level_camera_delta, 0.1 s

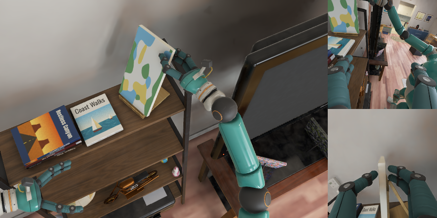R 7 757 586, -68 -11 72, 61 45 65, 22, tips 0 -19 144, 12 20 146, -12 20 146. L -271 915 235, 88 34 33, 39 -15 -91, 126, tips 0 75 145, 12 -74 147, -12 -74 147. Camera 2235, 0 88 47, 100 0 0

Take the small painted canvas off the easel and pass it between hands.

R499500501500500500495t500502502i500496501m500496501 L500500500
